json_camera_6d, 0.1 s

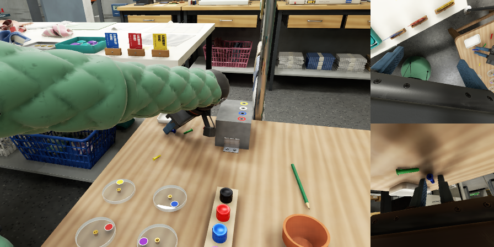R -43 12 788, -51 47 72, -61 40 -68, 23. L -191 -422 878, 3 87 49, 59 38 -71, 110. Camera 407, -3 -87 -49
{"right": {"position": [-0.043, 0.012, 0.788], "rotation": [0.610, 0.788, -0.084, -0.609, 0.399, -0.685], "gripper": 0.023}, "left": {"position": [-0.191, -0.422, 0.878], "rotation": [0.805, -0.309, 0.507, 0.593, 0.376, -0.712], "gripper": 0.110}}

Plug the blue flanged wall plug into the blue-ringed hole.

{"right": {"position": [-0.042, 0.013, 0.789], "rotation": [0.611, 0.787, -0.087, -0.610, 0.398, -0.686], "gripper": 0.000}, "left": {"position": [-0.191, -0.422, 0.879], "rotation": [0.805, -0.309, 0.507, 0.593, 0.377, -0.712], "gripper": 0.110}}
